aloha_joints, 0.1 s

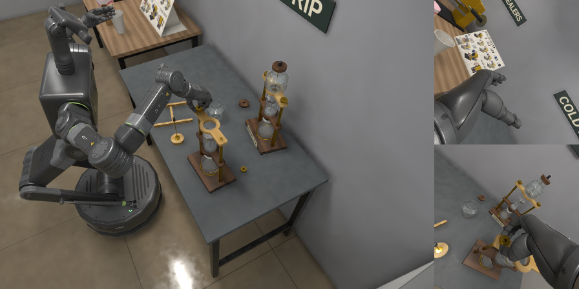R joints 136 56 -102 104 96 -71 31, 522 -232 329, 0 0 -100, 95 31 0, 21, tips 15 30 124, 24 65 125, 6 65 125, -10 40 59, -21 39 54. L joints -6 22 110 143 91 -79 87, 199 491 368, 95 -30 12, -31 -95 7, 96, tips 15 12 123, 21 -106 124, 4 -106 125, -13 -107 122, -28 -104 102. Torso joints 180. Base. Camera 402 -1025 1138, 14 59 -79, 97 -23 0
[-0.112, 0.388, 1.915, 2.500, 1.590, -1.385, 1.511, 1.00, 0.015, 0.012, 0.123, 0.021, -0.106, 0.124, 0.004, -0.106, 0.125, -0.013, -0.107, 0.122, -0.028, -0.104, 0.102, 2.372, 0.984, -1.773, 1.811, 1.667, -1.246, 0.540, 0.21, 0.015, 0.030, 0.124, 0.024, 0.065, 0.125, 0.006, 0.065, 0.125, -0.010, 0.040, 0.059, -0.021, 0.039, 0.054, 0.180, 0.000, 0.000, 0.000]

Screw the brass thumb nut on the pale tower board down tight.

[-0.114, 0.392, 1.918, 2.500, 1.592, -1.385, 1.515, 1.00, 0.015, 0.012, 0.123, 0.021, -0.106, 0.124, 0.004, -0.106, 0.125, -0.013, -0.107, 0.122, -0.028, -0.104, 0.102, 2.456, 0.873, -1.858, 1.863, 1.492, -1.434, 1.149, 0.06, 0.016, 0.040, 0.121, 0.023, 0.058, 0.123, 0.006, 0.060, 0.123, -0.010, 0.041, 0.057, -0.021, 0.040, 0.052, 0.179, 0.000, 0.000, 0.000]
